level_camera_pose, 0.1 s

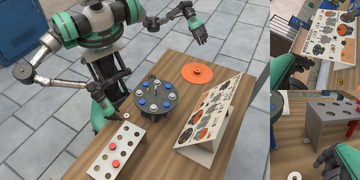R -138 919 614, 44 89 14, 31 0 -95, 27, tips 15 18 124, 15 76 125, 6 43 74, -10 40 66, -21 39 60. L 338 713 992, 40 87 -30, -1 33 94, 96, tips 15 12 123, 21 -106 124, 4 -106 125, -13 -107 122, -28 -104 102. Base. Camera 966, -4 76 65, 100 5 0
R466730404544589514531500405027t500500500i500500500m500500500r500500500l500500500 L584678498540587470499533594096t500500500i500500500m500500500r500500500l500500500 B500500500

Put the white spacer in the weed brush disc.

R472734407544589514530500405027m500500499l500500499 L585678498540587470499533594096
